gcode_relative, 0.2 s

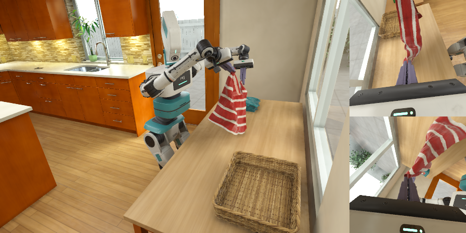R 537 -101 1285, 13 84 -53, -90 -12 -41, 3. L 476 245 1112, 23 -61 -75, -97 -22 -12, 2. Base. Camera 983 -1164 1558, -57 71 -42, 80 59 -8

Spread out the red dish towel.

T1 G91 G1 X8.3 Y-3.2 Z-16.8 A2.1 B4.2 C-1.7 S5.7
T2 G91 G1 X5.0 Y15.2 Z10.4 A3.4 B-0.9 C0.9 S0.0
